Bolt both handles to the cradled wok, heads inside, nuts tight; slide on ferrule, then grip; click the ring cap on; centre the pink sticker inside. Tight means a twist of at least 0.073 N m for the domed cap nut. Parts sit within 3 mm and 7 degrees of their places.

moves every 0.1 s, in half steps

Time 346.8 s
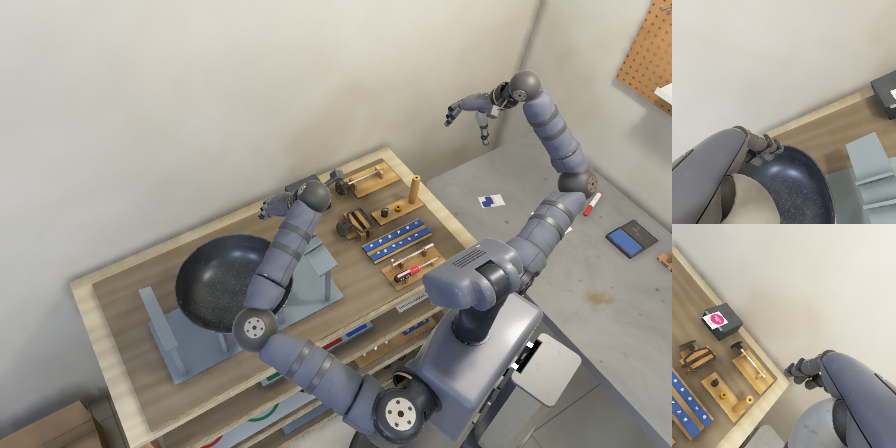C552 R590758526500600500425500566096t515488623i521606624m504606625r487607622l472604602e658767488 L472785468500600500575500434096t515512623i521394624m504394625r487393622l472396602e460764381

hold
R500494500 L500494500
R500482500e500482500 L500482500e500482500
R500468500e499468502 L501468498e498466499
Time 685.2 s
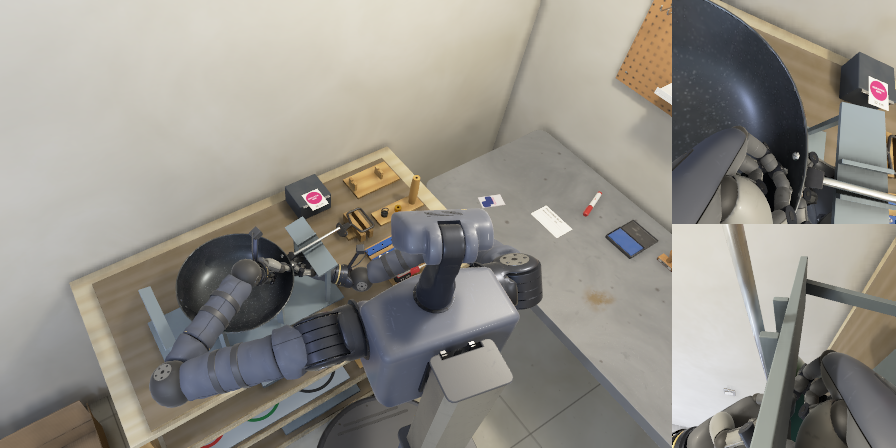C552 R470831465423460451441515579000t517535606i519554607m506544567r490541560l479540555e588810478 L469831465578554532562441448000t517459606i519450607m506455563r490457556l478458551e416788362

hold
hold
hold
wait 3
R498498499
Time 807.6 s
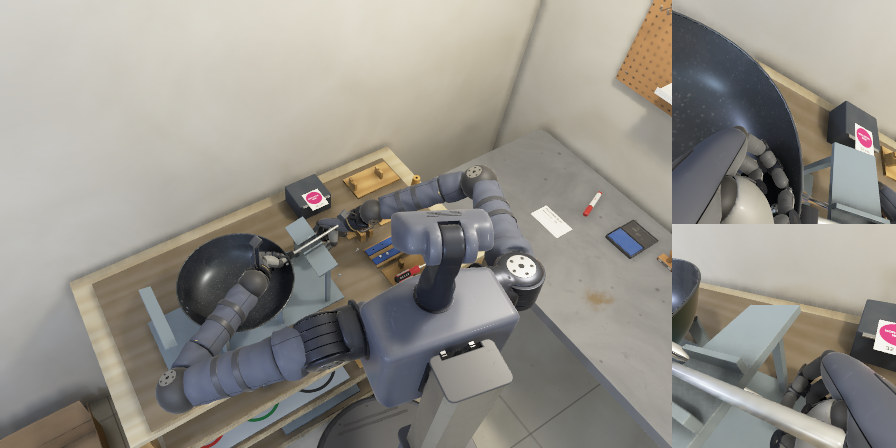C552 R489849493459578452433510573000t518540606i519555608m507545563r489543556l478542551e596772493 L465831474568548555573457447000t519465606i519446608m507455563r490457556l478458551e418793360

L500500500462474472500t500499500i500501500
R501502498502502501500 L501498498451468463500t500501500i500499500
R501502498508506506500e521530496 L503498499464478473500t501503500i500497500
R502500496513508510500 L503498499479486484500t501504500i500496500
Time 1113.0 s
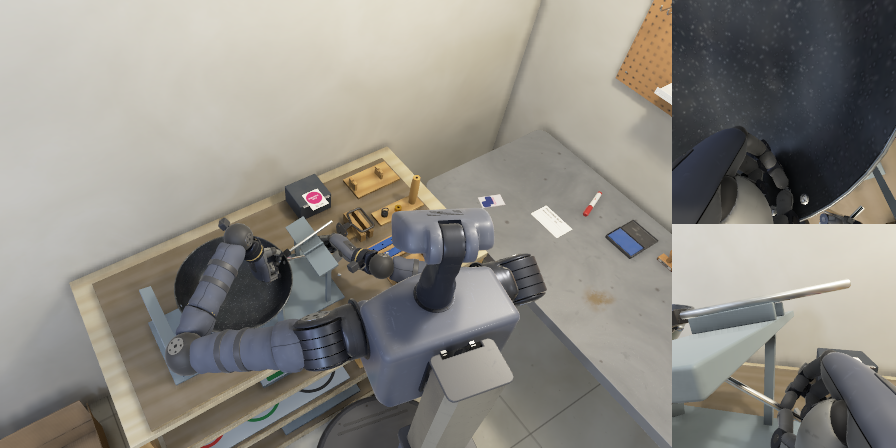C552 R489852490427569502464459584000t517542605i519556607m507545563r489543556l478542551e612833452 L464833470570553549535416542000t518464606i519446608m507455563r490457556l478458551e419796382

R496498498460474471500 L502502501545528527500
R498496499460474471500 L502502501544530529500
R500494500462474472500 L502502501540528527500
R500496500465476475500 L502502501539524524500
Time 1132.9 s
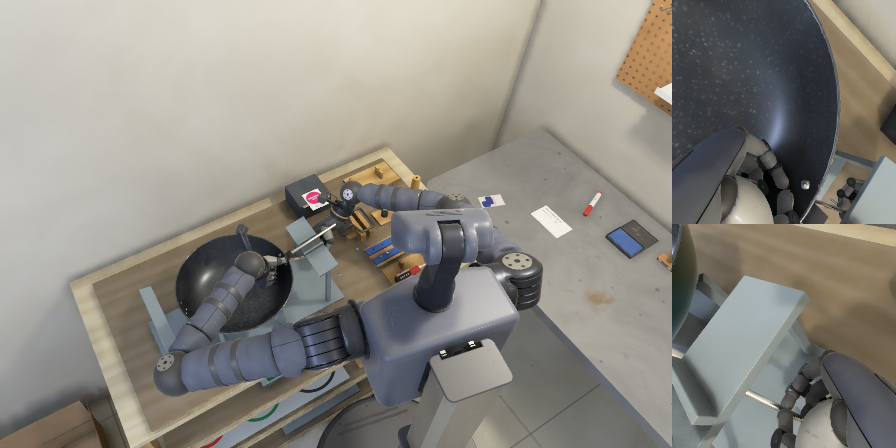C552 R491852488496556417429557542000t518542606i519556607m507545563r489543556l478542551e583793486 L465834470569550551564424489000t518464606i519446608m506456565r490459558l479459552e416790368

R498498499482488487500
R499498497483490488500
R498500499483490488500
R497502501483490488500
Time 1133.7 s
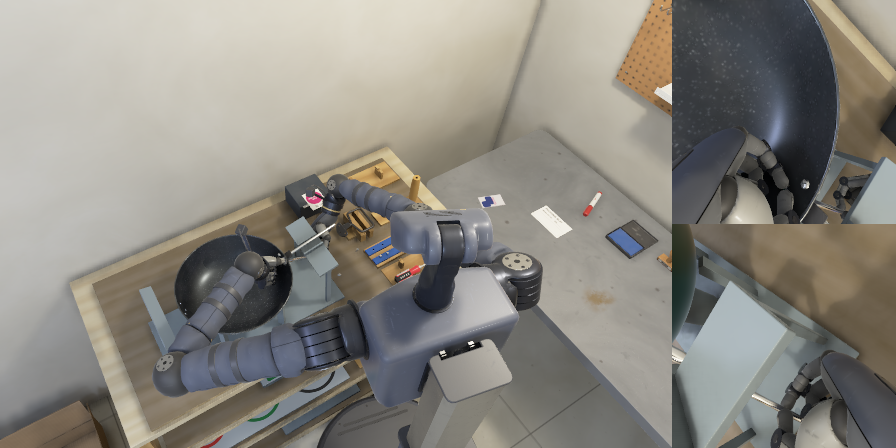C552 R491851488513540409434572522000t518542605i519556607m507545563r489543556l478542551e557791475 L465834470569550552564424489000t518464606i519446608m506456565r490459558l479459552e416790368

hold
hold
R501500498 L502502501t500498499i500503498
R505500498 Lt500499500i500501500
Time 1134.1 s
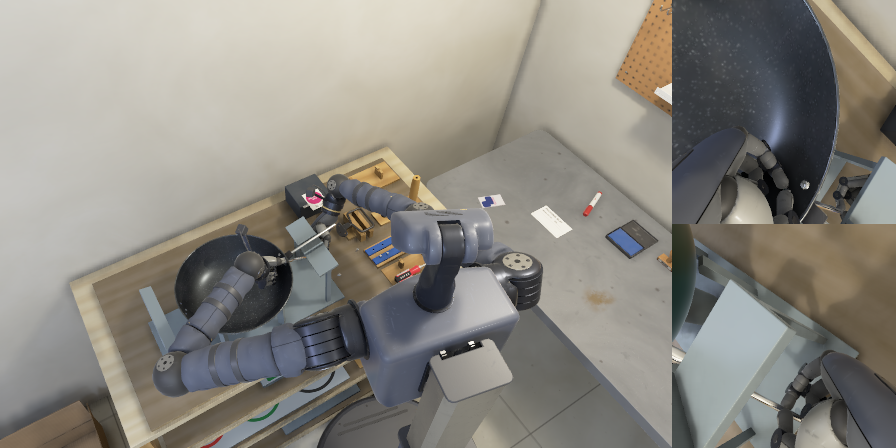C552 R491851488513540409434572522000t518542605i519556607m507545563r489543556l478542551e558791476 L465834470569550552564424489000t518464606i519446608m506456565r490459558l478459552e416790368

R508500497 L500500500502500505500t500501500i500499500
R508500497 L498498499506502511500t500503500i500497500
L496498498515506516500t500504501i500496500
R502502501 L496498498522512519500t500504500i500496500
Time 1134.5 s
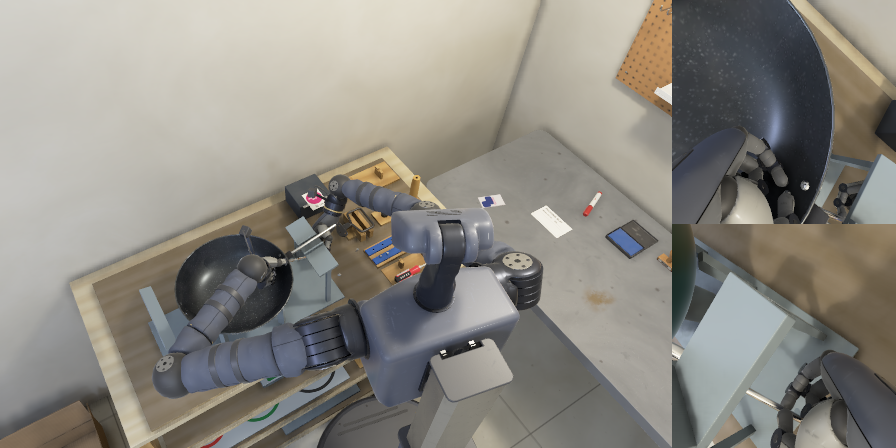C552 R493851487513540409434572522000t518542605i519556607m507545563r489543556l478542551e562792478 L464834470567552553570431481003t518467607i519443608m506456565r490458558l478459552e416789367

L495496496527516519500
L492494494525518518500
L489492491518516515500t500500498
L485492489510514511500
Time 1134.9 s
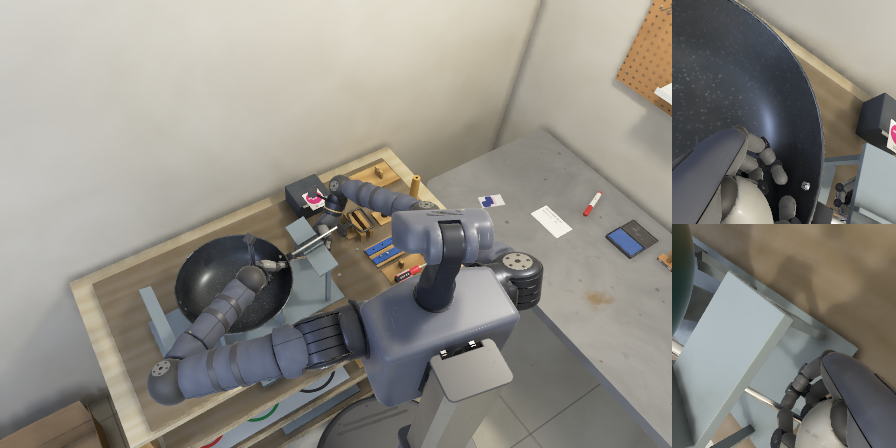C552 R493851487513540409434572522000t518542605i519556607m507545563r489543556l478542551e562792478 L462833468567552552573444462006t518469606i519441608m506456565r490458558l478459552e415785362

L484494491505514509500t500498499i499498500m500501504r500501502l500500502
L484496493503512508500t500497500m500500506r500501504l500501503
L491496496m500500506
L499498497502502501500m500500502
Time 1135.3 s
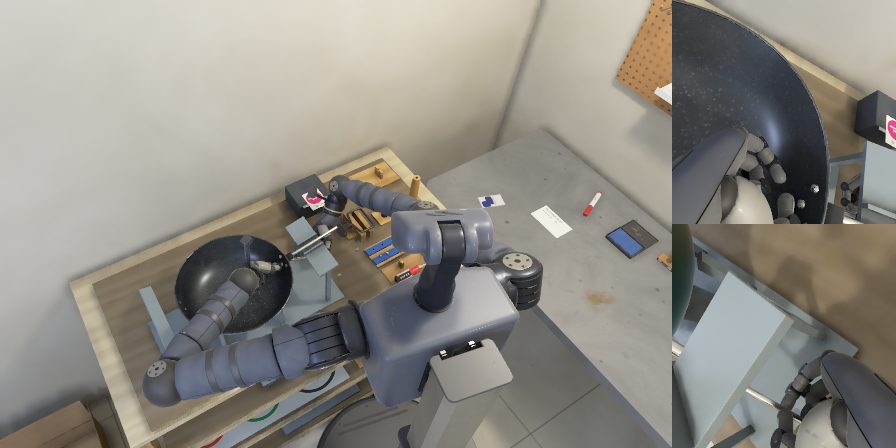C552 R492852487513540409434572522000t518542605i519556607m507545563r489543556l478542551e562792478 L460832467568554549573448456004t518467606i518439608m507456571r490460561l478460555e415780359

Lm500500502r500500502l500500502
L500500500m500500502r500500502
Lr500500502
R502500501 L501500498498502499500m500500502r500500502l501500502
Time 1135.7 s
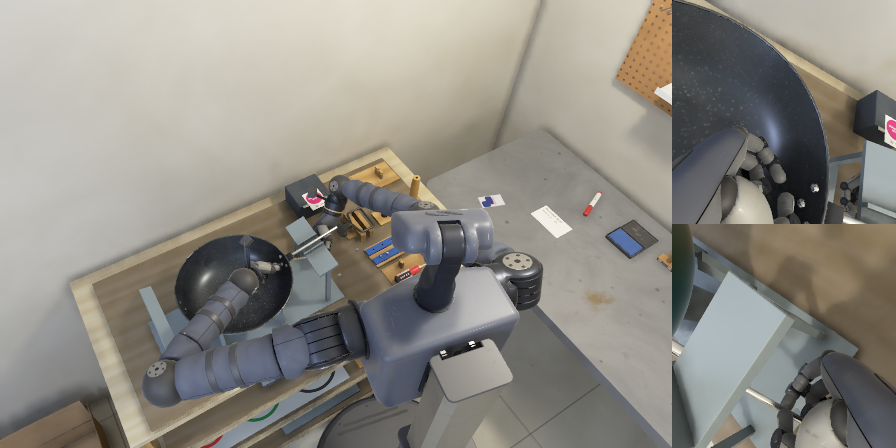C552 R492852487513540409434572522000t518542605i519556607m507545563r489543556l478542551e562792478 L460832467569554549573448455003t518466606i518439608m507456573r490460564l478460557e415780359

R505502502 L504498495498504499500r500500502
R511506505 L505498494498506499500r500500502
R514508508 L506498492496508498500
R515508511508506506500 L505500494l500501501
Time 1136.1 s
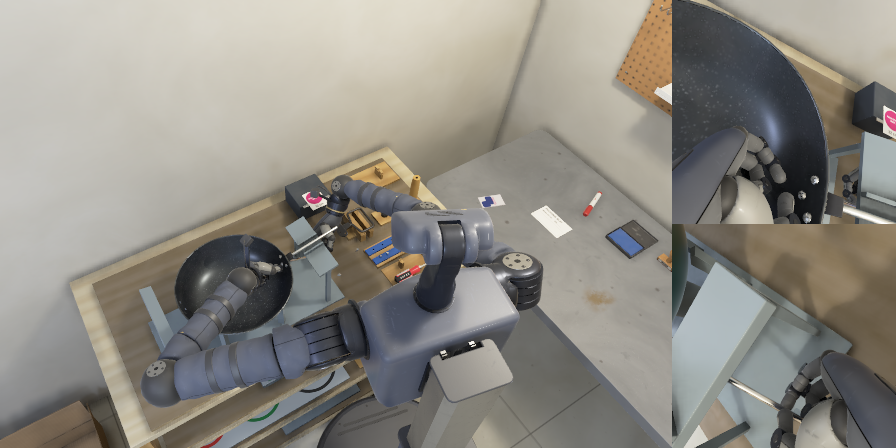C552 R494853489512541409434571523000t518542605i519556607m507545563r489543556l478542551e563793478 L461832465571554544570446453003t518466606i518439608m507457574r490460566l479460559e415779358

R513504510518512513500 L503500497498504499500
R517502512522516514500 L505500498
R515502511527520519500e602498531
R509502509536526523500
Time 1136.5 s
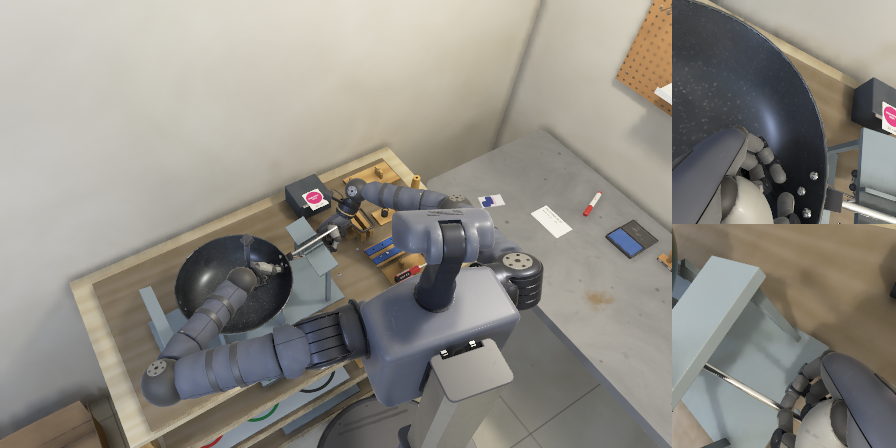C552 R497855492494558419431556545000t518542605i519556607m507545563r489543556l478542551e584794485 L462832465572554543569446453003t518466606i518439608m507457574r490460566l478461560e414779358

R508500506541530525500 L499500497
R507498503539528526500
R505498502533522524500
R503498503529520519500e546482505
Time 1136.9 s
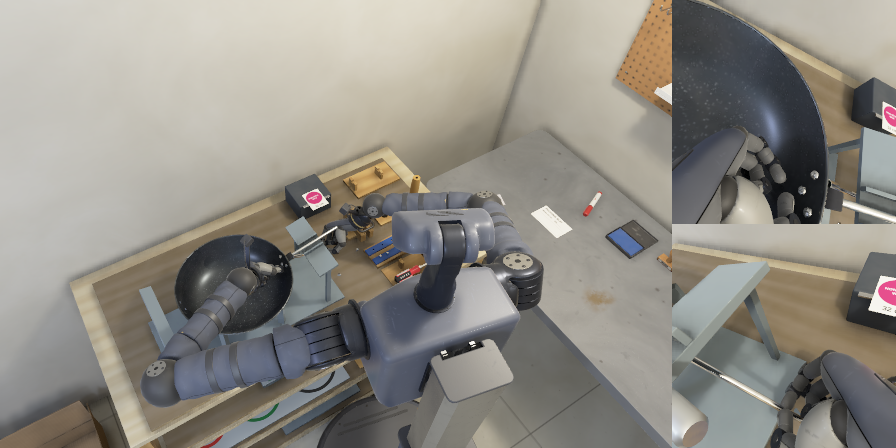C552 R497856494469574441434528570000t518542605i519556607m507545563r489543556l478542551e603792488 L462832465572554543569446453003t518466606i518439608m507457574r490460566l478461560e414778358

R503500503527520519500
R504502502527518519500
R503504499527518519500e540560470
R504502502528520521500e544598445
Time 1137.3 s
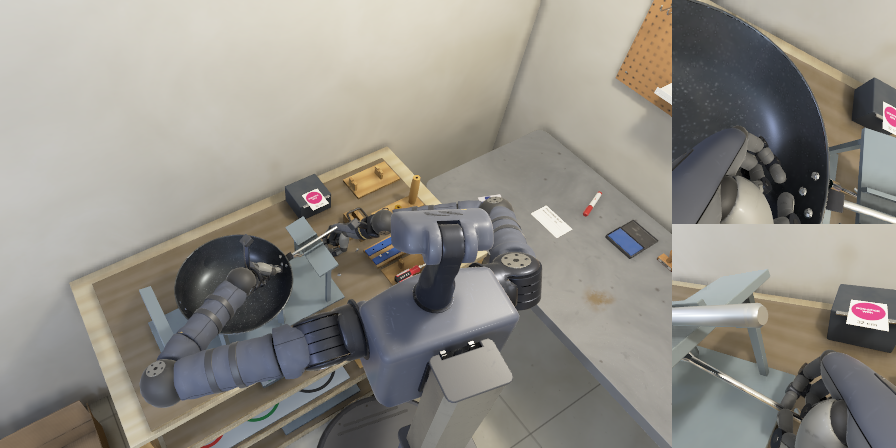C552 R497856495451579462442504582000t518542605i519556607m507545563r489543556l478542551e611796486 L461832465572554543569446453003t518466606i518439608m507457574r490460566l478461560e414779358

R505502504532524521500
R506504507532524521500e527612416
R504504506532524521500
R504508506532524521500
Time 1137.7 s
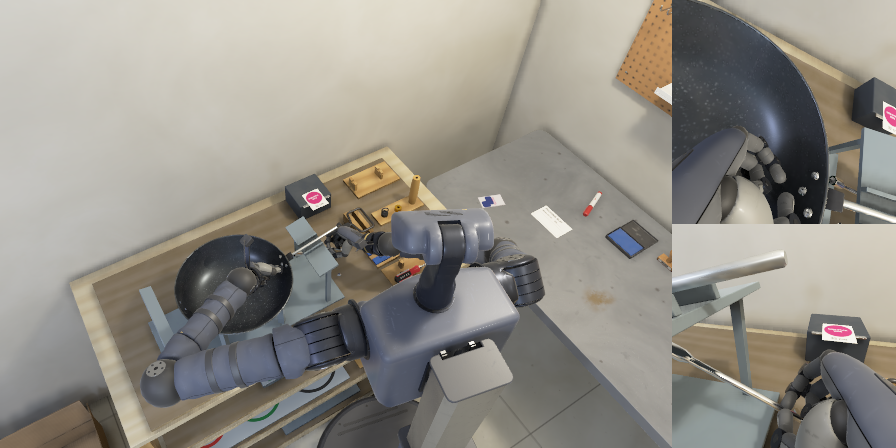C552 R497856497435575490459476588000t518542605i519556607m507545563r489543556l478542551e618819469 L462832465572554543569446453003t518466606i518439608m507457574r490460566l478461560e414779358

R503506503528520517500 L500500500
R504504502516510509500
hold
hold
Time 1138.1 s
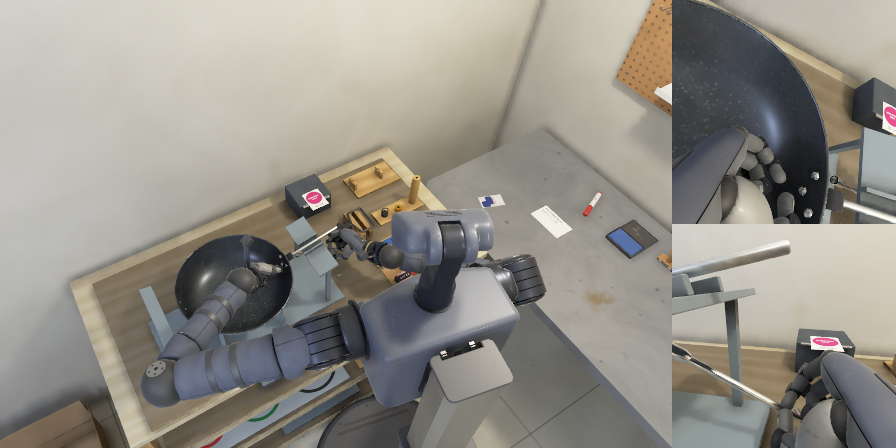C552 R498857498430572501466466588000t518542605i519556607m507545563r489543556l478542551e618829457 L462832465572554543569446453003t518466606i518439608m507457574r490460566l478461560e414779358

hold
hold
hold
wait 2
R498498490498500499500 L503500503480484486500
